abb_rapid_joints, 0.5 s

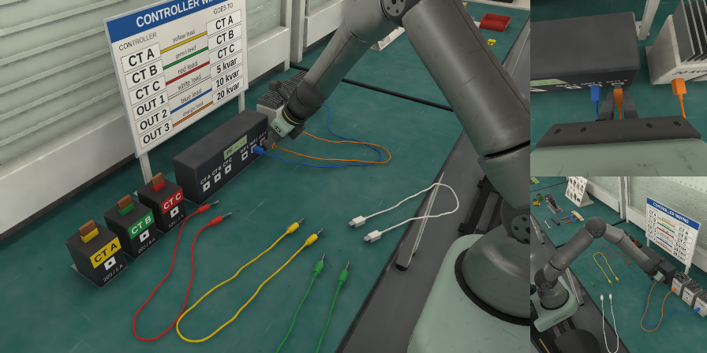R joints 17 45 -6 99 73 16 92, 654 -203 58, 53 0 -85, -1 -100 0, 15. Torso joints 505. Base. Camera 139 584 684, 44 -65 -62, -83 -56 0
MoveAbsJ [17.5,45.1,-6.4,99.3,72.6,16.0,91.8], vmax, fine, tool0;
g_MoveTo 14.8;
Set_torso [504.5];
Set_base [0.0,0.0,0.0];

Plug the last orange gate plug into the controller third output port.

MoveAbsJ [15.6,46.7,-8.3,96.3,70.8,17.1,95.3], vmax, fine, tool0;
g_MoveTo 0.0;
